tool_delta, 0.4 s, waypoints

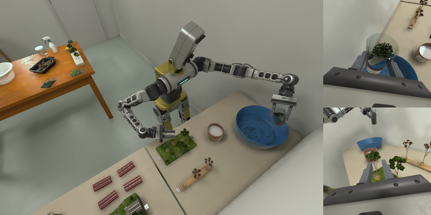R 17 946 523, 99 11 -2, -1 -7 -100, 28. L 615 767 511, -19 74 -64, -73 33 60, 57. Base. Camera 1095, -5 78 62, 100 7 0

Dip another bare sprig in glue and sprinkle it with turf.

R522586509487508502500 L500500500500500500496
